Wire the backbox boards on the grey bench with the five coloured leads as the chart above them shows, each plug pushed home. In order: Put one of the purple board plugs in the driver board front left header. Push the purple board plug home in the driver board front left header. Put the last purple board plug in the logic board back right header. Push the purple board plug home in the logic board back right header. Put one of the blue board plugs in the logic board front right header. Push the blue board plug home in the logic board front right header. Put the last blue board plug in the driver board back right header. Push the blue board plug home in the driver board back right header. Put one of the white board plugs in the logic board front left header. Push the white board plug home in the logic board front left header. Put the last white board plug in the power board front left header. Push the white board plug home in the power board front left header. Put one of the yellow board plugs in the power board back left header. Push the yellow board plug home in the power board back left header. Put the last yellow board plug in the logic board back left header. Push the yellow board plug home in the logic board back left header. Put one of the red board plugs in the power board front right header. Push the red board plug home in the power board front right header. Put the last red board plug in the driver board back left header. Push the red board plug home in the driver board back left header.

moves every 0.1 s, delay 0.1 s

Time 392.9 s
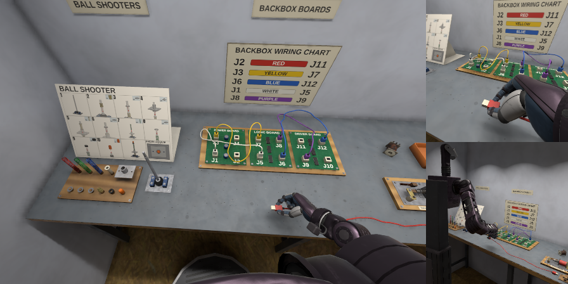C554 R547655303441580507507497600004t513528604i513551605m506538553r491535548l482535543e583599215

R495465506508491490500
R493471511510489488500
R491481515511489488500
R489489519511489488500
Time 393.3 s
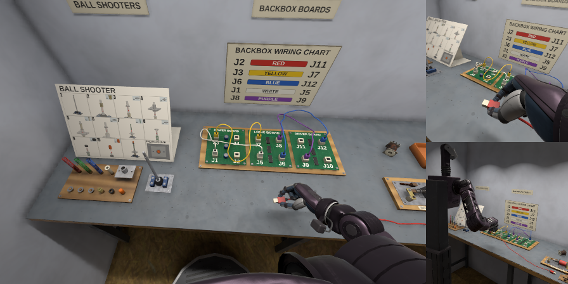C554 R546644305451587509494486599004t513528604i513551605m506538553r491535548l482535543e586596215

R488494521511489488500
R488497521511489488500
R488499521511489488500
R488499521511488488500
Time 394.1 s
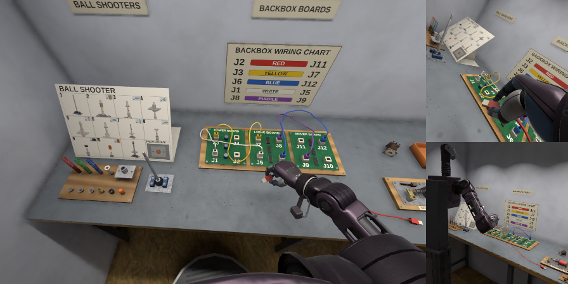C554 R538642324478594527454466582004t513528604i513551605m506538553r491535548l482535543e588603234

R488498521511489488500e499506523
R487498521511489488500
R487498521511489488500
R487498521511489488500
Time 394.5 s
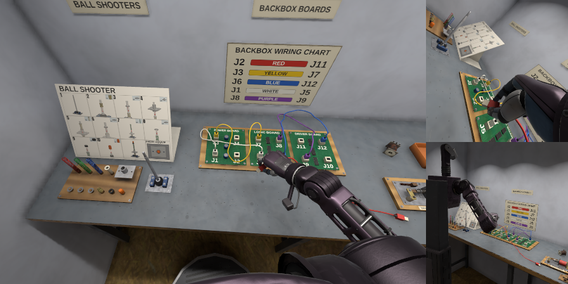C554 R535641331488592537439464570004t513528604i513551605m506538553r491535548l482535543e588605241

R487498521511489488500
R486497521511488488500
R486497521511488488500
R487497521511489488500
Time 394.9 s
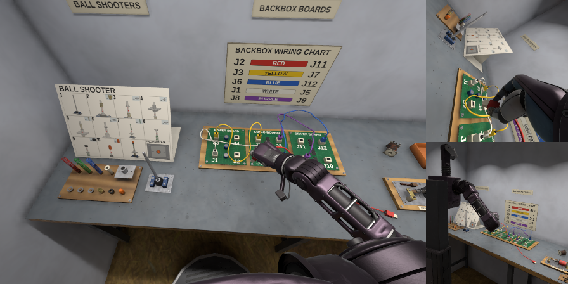C554 R530640340496587549423466554004t513528604i513551605m506538553r491535548l482535543e587606251

R487497521511489488500
R486498520511489488500
R486498519511489488500
R486500519511489488500
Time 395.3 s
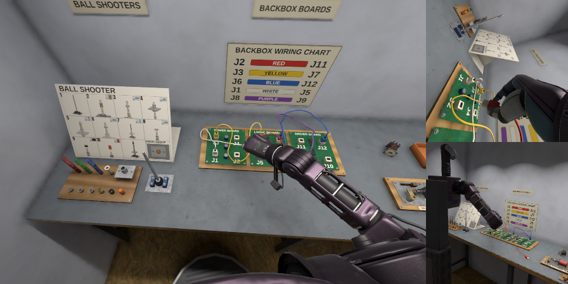C554 R525639350502578563410475534004t513528604i513551605m506538553r491535548l482535543e586605264

R487503518510489488500
R487509517510489489500
R489515515510489489500
R492522510509491491500
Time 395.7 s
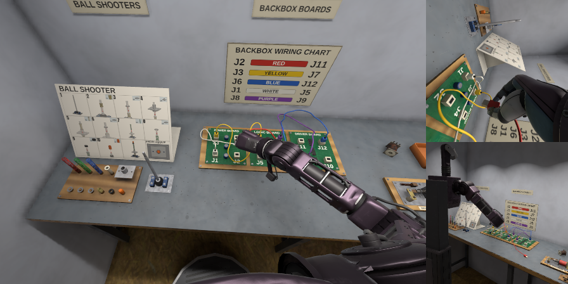C554 R521641357504569572403485520004t513528604i513551605m506538553r491535548l482535543e584605270

R495527505507493493500
R497529501505495495500
R498528500504496496500
R499527499503497496500
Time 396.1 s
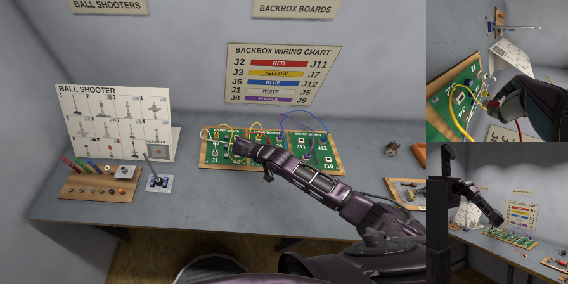C554 R519653359503561579401494509004t513528604i513551605m506538553r491535548l482535543e581606275

R499524499502497497500
R499515499501498498500
R499507500
hold
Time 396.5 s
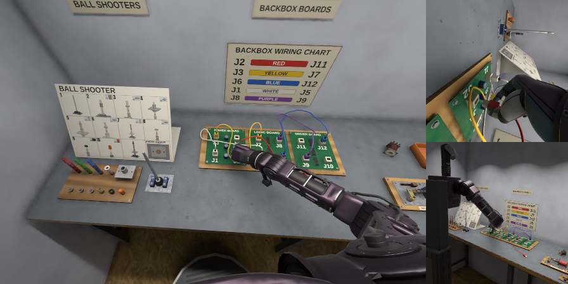C554 R519660359503559581400496506004t513528604i513551605m506538553r491535548l482535543e579607276

R499500499t503522492r500501499
hold
hold
hold
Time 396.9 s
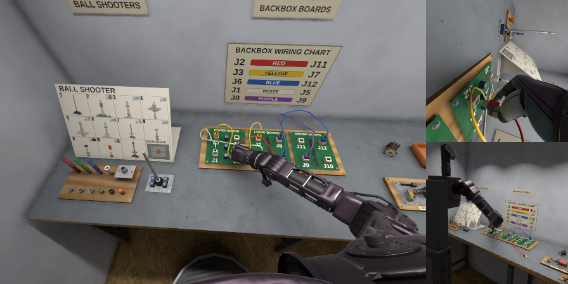C554 R519660359503559580400496506004t514528605i513551605m506538553r491536547l482535543e579607276

hold
hold
R500499499
hold
hold
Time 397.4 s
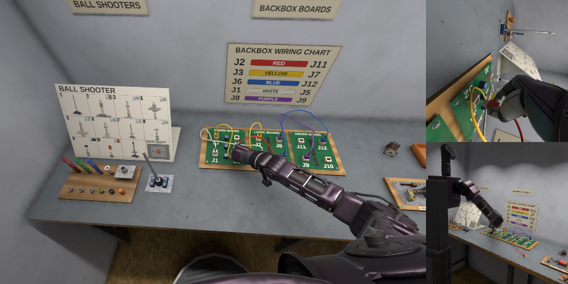C554 R519660359503559580400496506004t514528605i513551605m506538553r491536547l482535543e579607276

R499500499
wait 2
R499500500501500499500
R499502500501499497500
R499503499501499496500
hold
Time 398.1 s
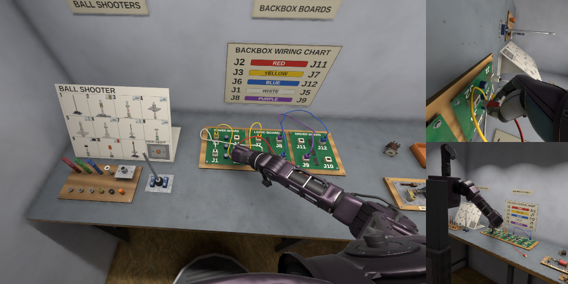C554 R519660359503559581400498505004t514528605i513551605m506538553r491536547l482535543e579607276

R499502499500500498500
R499504500
R499505500
R498504500
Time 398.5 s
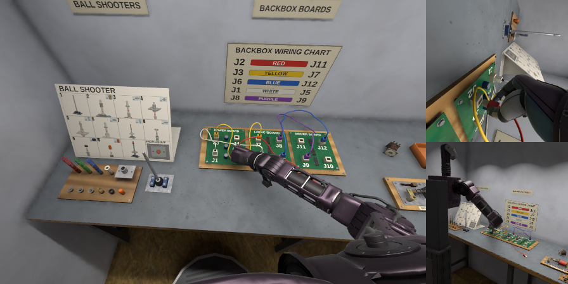C554 R519661359505558581400501505004t514528605i513551605m506538553r491536547l482535543e578608276

R498503499500501500500
R498503499500503500500
R499503499500502500500
R499503499500496500500
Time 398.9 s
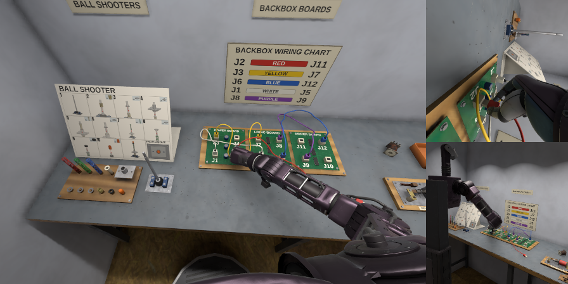C554 R519663359506558581400501507004t514528605i513551605m506538553r491536547l482535543e577609275

R500502500500496500500
R499502501500503500500
R498503500
R499504498500498499500
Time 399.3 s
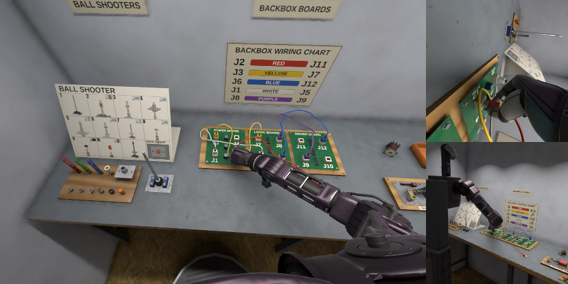C554 R519664359505558581400501505004t513528605i513551605m506538553r491536547l482535543e577609276

R500504500
R500505501500501500500
R500506500499504500500
R501506499499501500500
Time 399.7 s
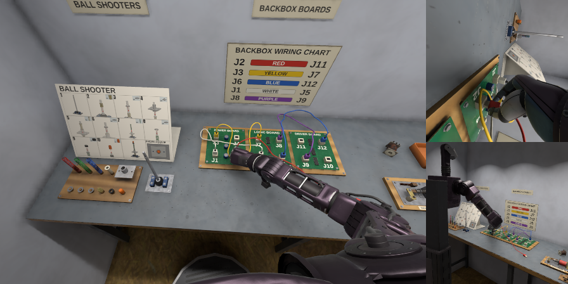C554 R519664359505558582400501505004t511528605i513551605m506538553r491536547l482535543e576609276

R499500501500499500500
R500499502t506522491
hold
hold
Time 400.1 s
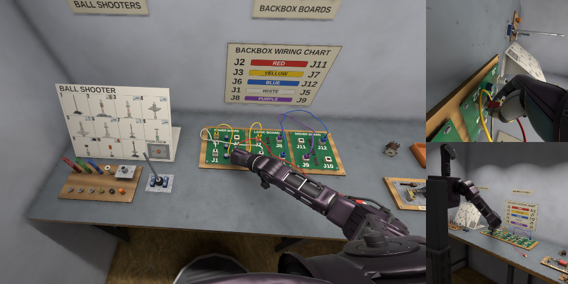C554 R519664359505558582400500506004t512528605i513552605m506538553r491536547l482535543e576610275

hold
hold
R500501500499500499500
R499501500499502499500
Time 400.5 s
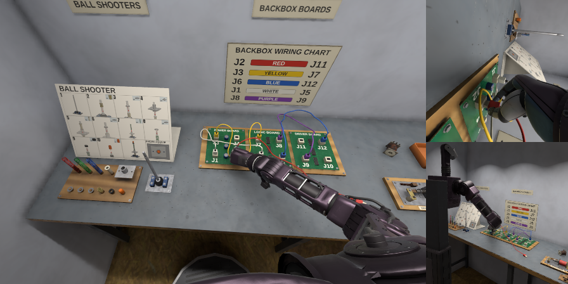C554 R519664359505558582400501506004t512528604i513552605m506538553r491536547l482535543e576610275

R500502500500503499500
R500503499500497500500
R501503499500493500500
R501504501500499500500
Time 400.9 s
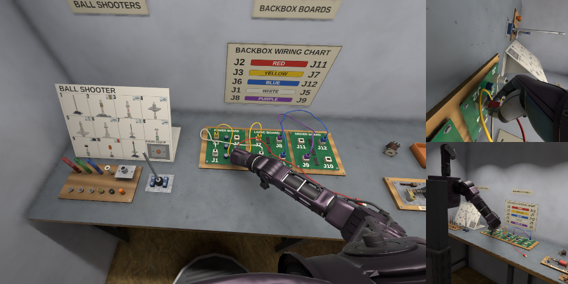C554 R519664359506558581400501506004t512528604i513552605m506538553r491536547l482535543e576610275

R499505501499507500500
R499506499499503500500
R502506499499496499500t506521491
R503506502500496499500
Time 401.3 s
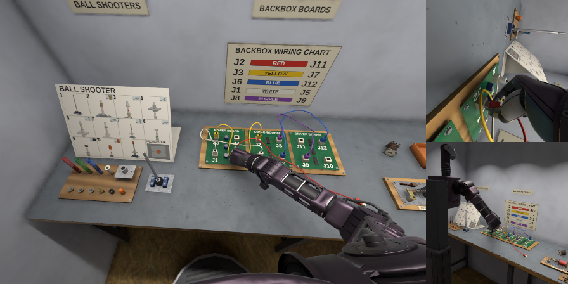C554 R519665359505558581400501506004t512528604i513552605m506538553r491536547l482535543e577609277

R502507501499501499500
R501507500
R501508499
hold
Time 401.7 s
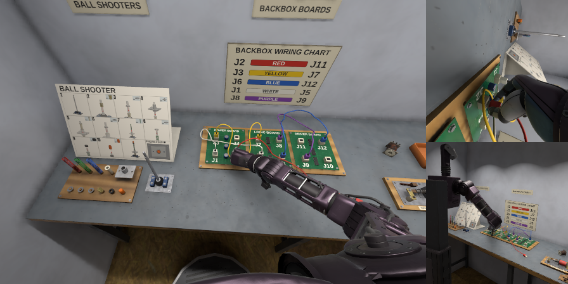C554 R520665359505558582400501505003t512529604i513552605m506538553r491536547l482535543e577609277

R500501501500500500500
R500500501499500500500
hold
hold
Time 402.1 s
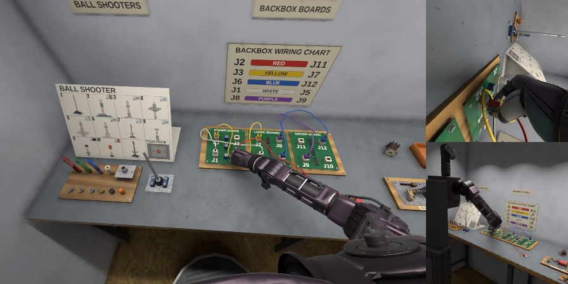C554 R520665359504557582400501505003t513529604i513552605m506538553r491536547l482535543e577609276

hold
hold
R499500500500500500500
hold
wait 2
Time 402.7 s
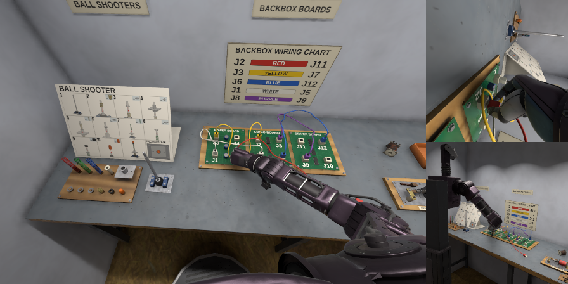C554 R520665359504558581400500505003t514529604i513552605m506538553r491536547l482535543e577609276

hold
R499500500
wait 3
Rt502513496i502486495
Rt500502499i500498499
Rt500498500i500502500
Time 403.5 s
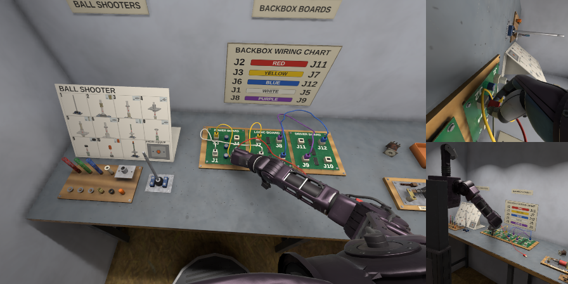C554 R520665359504558581400501505004t514529604i513552605m506538553r491536547l482535543e577609276

Rt500497500i500504500
Rt500496500i500504500
hold
Rt500497500i500501500m500499503r500499502l500500501
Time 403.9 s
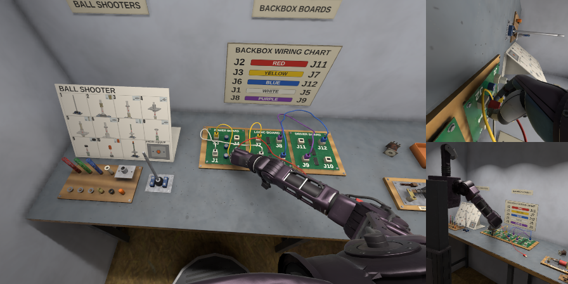C554 R520665359504558581400501505009t513525604i513556605m506538553r491536547l482535543e577609276

Rt500498500m500499506r500499503l500499503
R499498500m500499506r500497504l501498504
R500494501m499500505r500499505l501499504
R501490502500501499500m499500504l500500503
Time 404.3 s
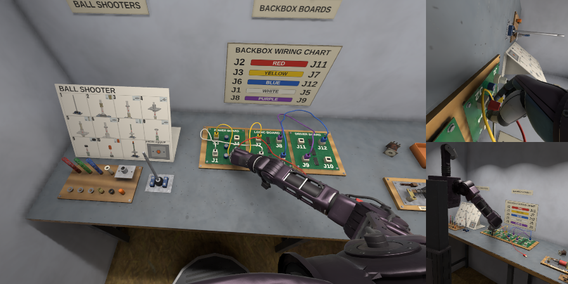C554 R519665359504558581400501505012t513522604i513557605m506536558r491534550l482534546e577609276

R500486501500502499500m500500502r500501503l500500502
R499487499m500500502r500500502
R499492499500501500500l500500501
Rl500500501
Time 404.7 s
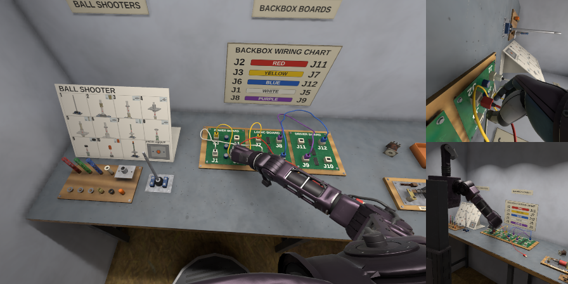C554 R520660359506558581400501507012t513522604i513557605m505536562r492534554l482533549e578609274

Rr500500501
hold
R499499500t500503500i500496500
R499498500t499504500i500495500
R498497499500500501500i500495500
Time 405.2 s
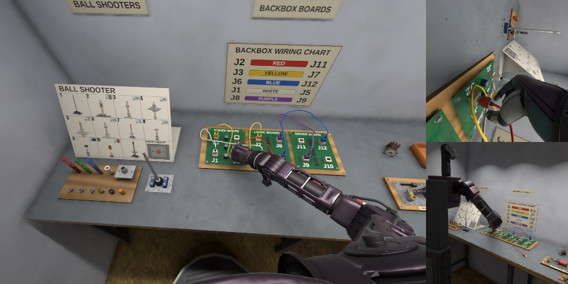C554 R520660359506558581400501507010t513523604i513556605m505536562r492534555l482533550e578609274

Rt499503500i500495500
Rt500503500i500495500
R499500500t500503500
Rt500504500
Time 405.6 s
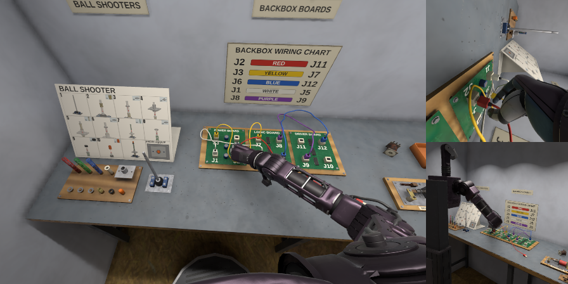C554 R520659359506558581400500507004t512527604i513550606m505536562r492534555l482533550e578609274

R499501500i501495499
Rt500501500i500499500
R499502499t500501500
R499502499i500501500
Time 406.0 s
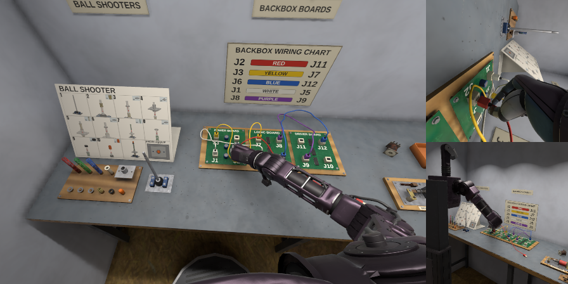C554 R520659359506558581400500507000t512530604i513547605m505536562r492534555l482533550e578609274

R500504499
R501506499
R502507499
R502508499
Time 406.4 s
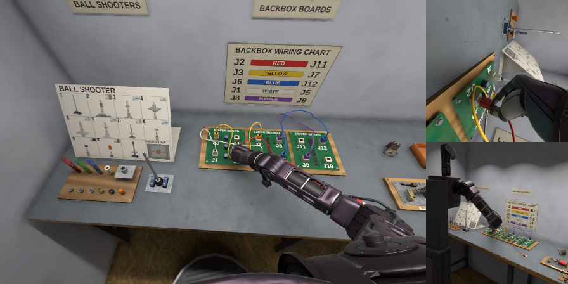C554 R520661359506558581400500507000t512531604i513548605m505536562r492534555l482533550e578609275

R503511499
R504513500
R504515500t502500501
R505516500i501495499
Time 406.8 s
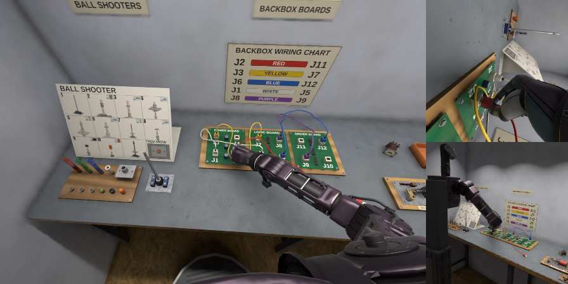C554 R521662360505557582400499507001t512531604i513553606m505536563r492534555l482533550e578609276

R506517499t501500500i501493498
R507516499i501492498
R504511500i502490498
R500506501i502488498
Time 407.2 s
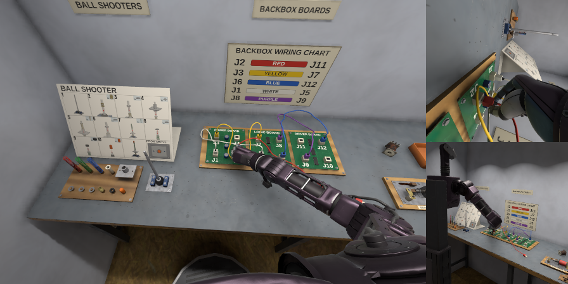C553 R521662361504556583400498507002t513531605i512555606m505536563r492534555l482533550e578608277

R497503502i502486497
R496501501i502486497
Ri502488497
R499502500t500502500i502489497
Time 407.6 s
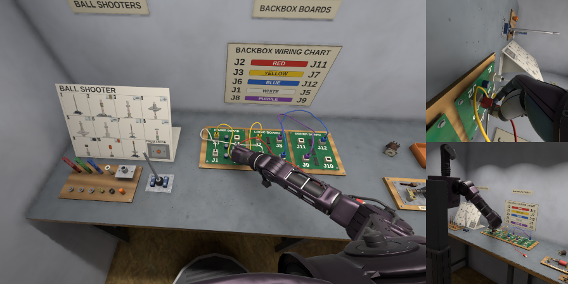C554 R520661359505558582400499507001t513529605i513548606m505536562r492534555l482533550e578609275

Rt500503499i502491496
hold
R501503500t500504499i501494497
Rt501504499
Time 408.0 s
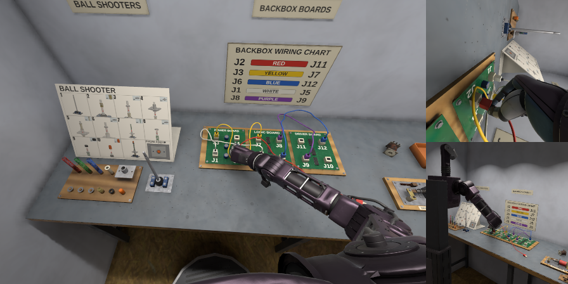C554 R519661360505558582400500507000t512529605i514545605m505536562r492534555l482533550e578609275

R503503499i501495498
R504504499t501504499
R505508499i501495498
R505511499
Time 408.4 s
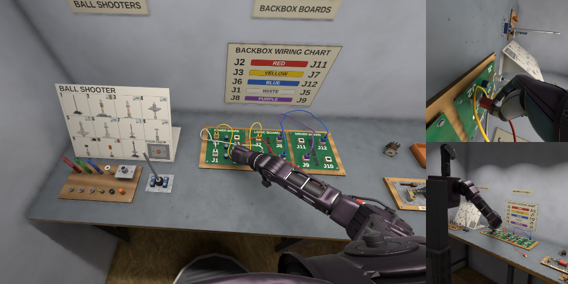C554 R520661360505558582400499507000t512531604i513547605m505536562r492534555l482533550e578609275

R506515499t502503500
R507518499
hold
Rt502500500
